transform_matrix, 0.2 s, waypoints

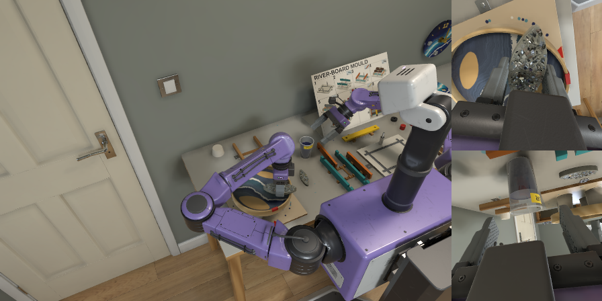R 581 -171 937, 11 76 -64, -99 14 0, 89. L 387 129 950, 0 -1 -100, -87 50 -1, 49. Base. Camera -248 507 1842, 70 -21 -69, -37 -92 -10
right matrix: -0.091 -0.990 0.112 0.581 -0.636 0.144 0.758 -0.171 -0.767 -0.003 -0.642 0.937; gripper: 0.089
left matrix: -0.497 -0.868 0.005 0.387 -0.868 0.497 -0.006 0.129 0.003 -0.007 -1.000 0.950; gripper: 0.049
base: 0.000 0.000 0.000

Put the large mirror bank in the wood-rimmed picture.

right matrix: -0.091 -0.990 0.112 0.581 -0.636 0.144 0.758 -0.171 -0.766 -0.003 -0.642 0.938
left matrix: -0.647 -0.762 0.000 0.394 -0.762 0.647 0.001 0.188 -0.001 0.001 -1.000 0.950; gripper: 0.043
